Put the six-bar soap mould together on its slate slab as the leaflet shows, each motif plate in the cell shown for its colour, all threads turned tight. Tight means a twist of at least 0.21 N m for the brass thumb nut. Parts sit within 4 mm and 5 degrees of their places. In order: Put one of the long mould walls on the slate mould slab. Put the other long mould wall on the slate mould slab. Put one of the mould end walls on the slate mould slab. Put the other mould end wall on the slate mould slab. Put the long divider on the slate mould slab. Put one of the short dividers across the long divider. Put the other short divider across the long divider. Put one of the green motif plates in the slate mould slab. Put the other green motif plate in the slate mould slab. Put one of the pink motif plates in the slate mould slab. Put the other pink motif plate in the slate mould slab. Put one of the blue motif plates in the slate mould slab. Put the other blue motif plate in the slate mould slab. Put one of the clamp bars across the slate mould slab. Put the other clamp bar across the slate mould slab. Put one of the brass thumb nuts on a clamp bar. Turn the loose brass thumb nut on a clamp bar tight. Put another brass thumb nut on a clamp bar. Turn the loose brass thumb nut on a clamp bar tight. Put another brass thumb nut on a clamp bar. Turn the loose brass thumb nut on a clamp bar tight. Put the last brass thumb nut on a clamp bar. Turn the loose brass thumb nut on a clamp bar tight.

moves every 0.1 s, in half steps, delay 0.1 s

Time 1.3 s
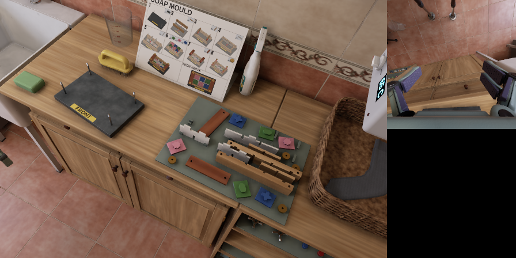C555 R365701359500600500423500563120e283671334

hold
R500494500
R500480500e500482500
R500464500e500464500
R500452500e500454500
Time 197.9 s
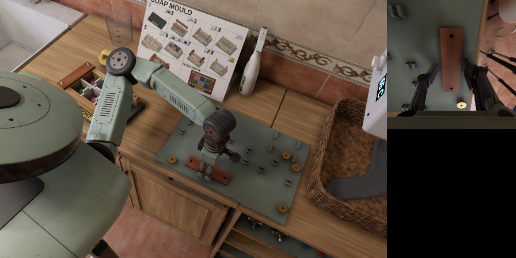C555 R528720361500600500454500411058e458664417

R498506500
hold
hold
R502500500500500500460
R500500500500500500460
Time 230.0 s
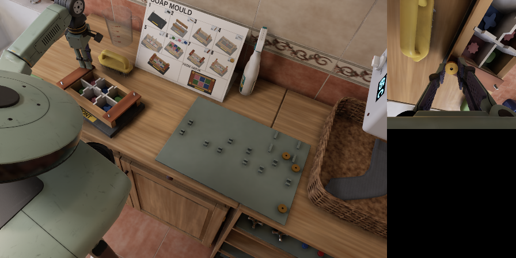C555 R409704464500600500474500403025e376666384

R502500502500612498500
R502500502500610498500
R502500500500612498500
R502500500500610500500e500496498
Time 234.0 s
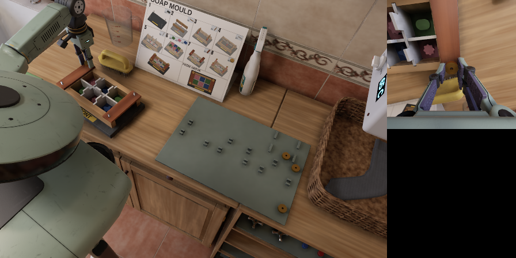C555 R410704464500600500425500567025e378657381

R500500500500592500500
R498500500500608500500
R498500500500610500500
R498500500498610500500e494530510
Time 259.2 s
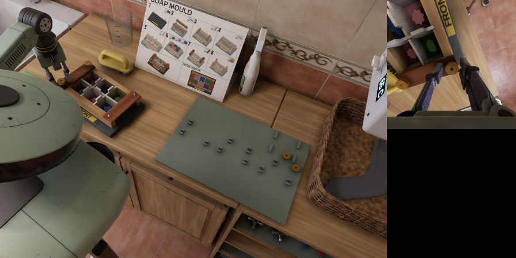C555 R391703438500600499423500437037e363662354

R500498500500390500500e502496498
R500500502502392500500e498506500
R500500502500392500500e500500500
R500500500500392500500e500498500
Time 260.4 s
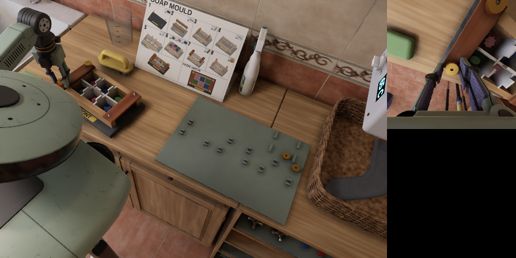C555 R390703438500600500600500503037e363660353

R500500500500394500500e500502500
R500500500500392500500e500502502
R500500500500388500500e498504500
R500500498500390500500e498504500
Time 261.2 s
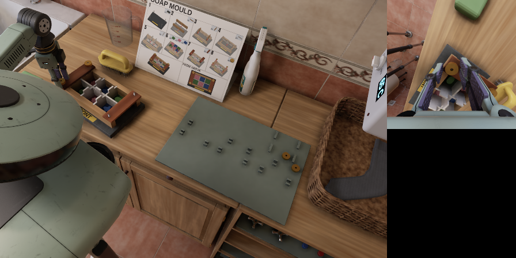C555 R390703438500600500491500600037e363660353

R500500500500388500500e500500502
R500500500500396500500e498504502
R500500500500438500500
hold
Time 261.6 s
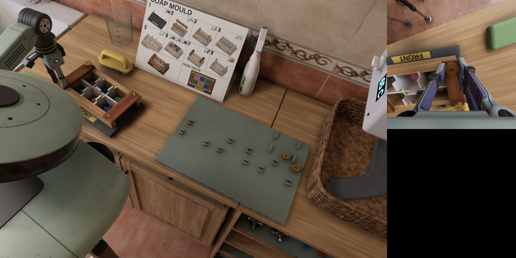C555 R390703437500600500425500566026e363660353

hold
R500500500500500500500
hold
R500500500500508500500
R500500500500546500500
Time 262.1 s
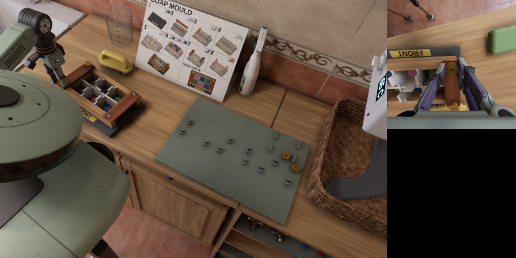C555 R391703437500600500422500563025e363660353

R500500500500586500500
R500500500500606500500
R500500500500610500500e496516506
R500500500500608500500e498508504
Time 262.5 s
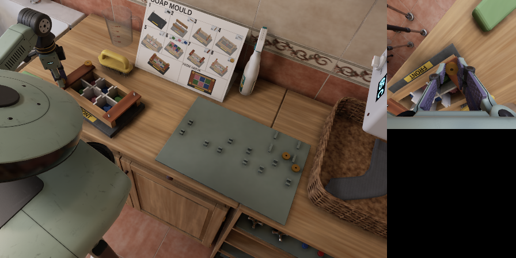C555 R390703437500600500475500597025e362664354

R500500500500610500500e500500500
R500500500500612500500e502496500
R500500500500612500500e500502502
R500500500498608500500e502494500
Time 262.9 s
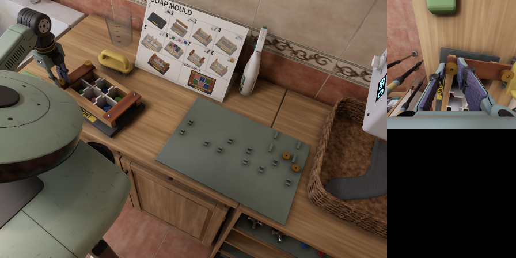C555 R390703438500600501546499589025e362665355

R500500500498610500500
R500500500500610500500e502494500
R500500500500608500500
R500500500500608500500e498508504
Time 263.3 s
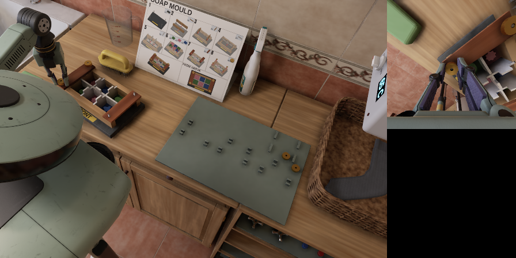C555 R390703438500600500599500517025e362665355

R500500500500608500500e502496500
R500500500500608500500
R500500500500610500500e502494500
R500500500500608500500
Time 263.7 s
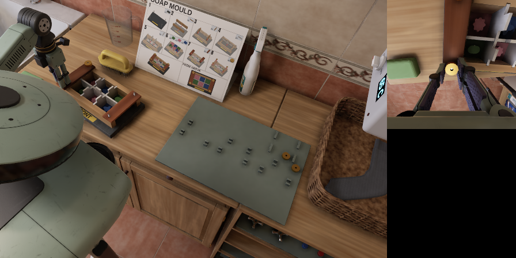C555 R391703438501600500585500448025e362666355

R500500500500608502500e500498498
R500500500500612500500e502494498
R500500500500610500500
R500500500500610500500e500498498
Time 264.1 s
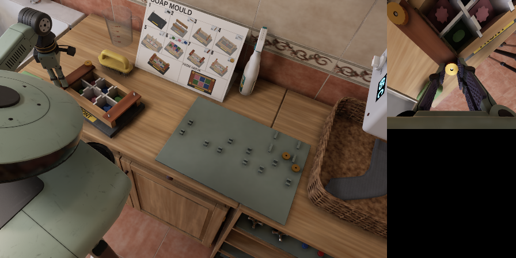C555 R391703438500600500510499400025e362665355

R498500500500608500500e500496498
R498500500502612500500e500496496
R498500500500612500500e500498498
R500500500500610500500
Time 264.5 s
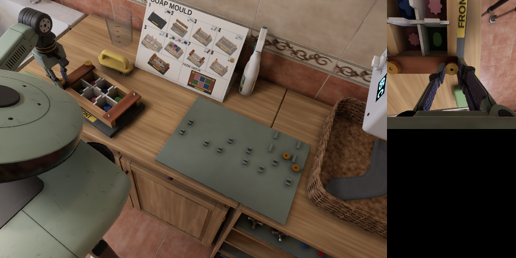C555 R391703438500600499433500426025e362665355

R500500500502608500500e500500498
R498500500502610500500e500498496
R498500500500602500512
R500500500500562500500
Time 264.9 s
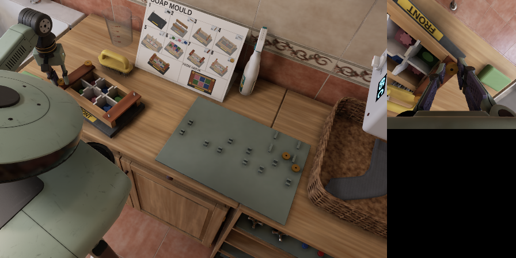C555 R391703437500600500400500496025e362665355

R500500500500514500500
R500500500500456500500
R500500502500412500500e508470490
R500500502500392500500
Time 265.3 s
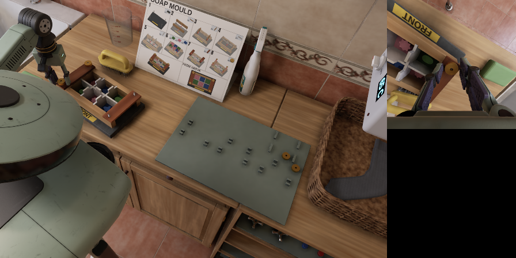C555 R391704438500600500400500492037e362667356

R500500500500388500500
R500500500502390500500e504486494
R500498500502390500500e500498498
R500500502500388500500e500498500
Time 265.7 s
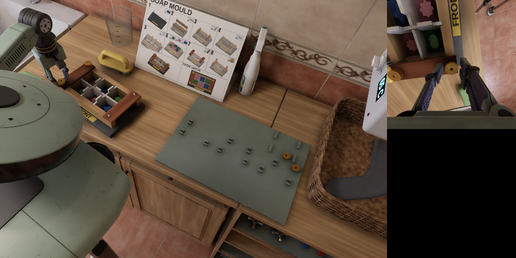C555 R391703438500600500439500421037e363660354

R500500502500392500500e500500502
R500500500500392500500e500500498
R500500500500390500500e498506500
R500500500500392500500e500502500
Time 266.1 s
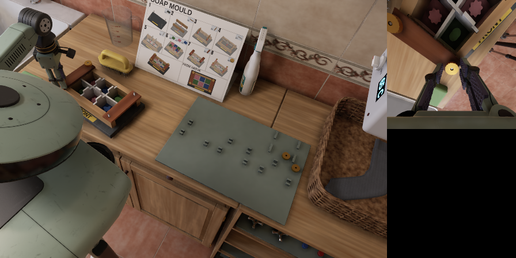C555 R390703438500600500516500401037e363660354

R500500500500390500500e500500498
R498500500500390500500e500496496
R498500500500390500500e500498498
R498500500500388500500e500500498
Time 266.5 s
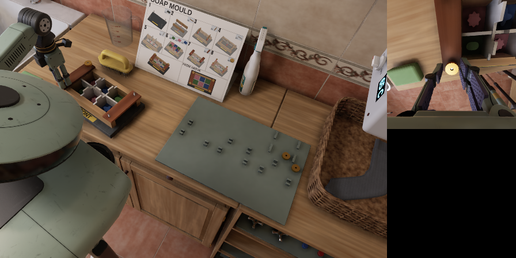C555 R390703438500600500583500444037e363660354

R500500500500390500500e500500498
R500500498500392500500e498502498
R500500498500392500500e500500498
R500500500500390500500e498504500
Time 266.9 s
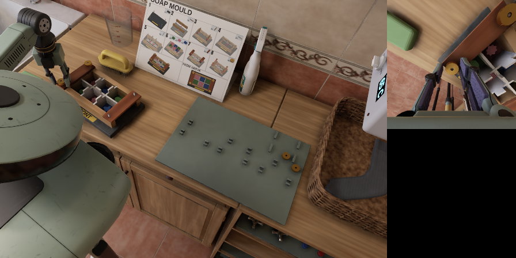C555 R390703438500600500597500523037e363660353

R500500500500390500500e498504498
R500500500500390500500e500500500
R500500498500390500500e502496498
R502500498500390500500e500498500
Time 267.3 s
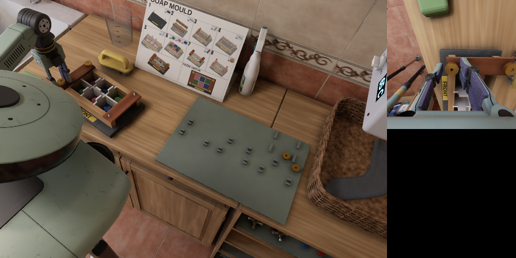C555 R390703438500600500558500582037e363661353

R502500500500390500500e500500500
R502500500500390500500e500500502
R500500500500392500463e500502502
R500500500500390500500e500498500
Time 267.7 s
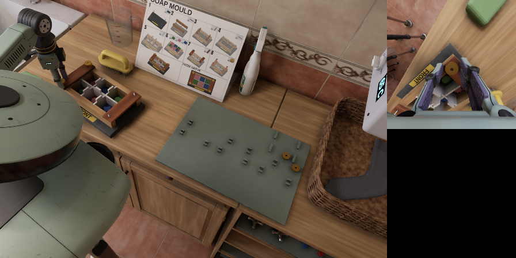C555 R390703437500600500470500595037e363660353

R500500500500396500500e502494500
R502500500500438500500
R500500500500476500500
hold
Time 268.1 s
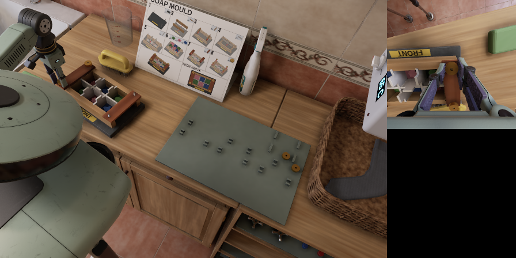C555 R391703437500600500421500562025e364659353

hold
R500500500500546500500
R500500500500592500500
R500500500500610500500
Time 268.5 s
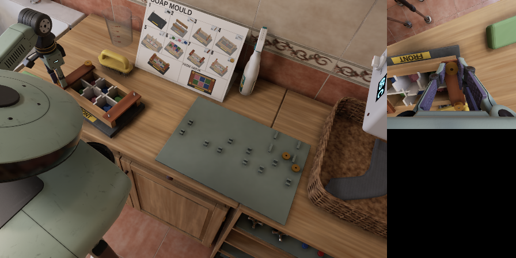C555 R390703437500600500438500578025e363660353

R500500500500610500500
R500500500500610500500e498508504
R500500500500610500500
R500500500500610500500e502494498
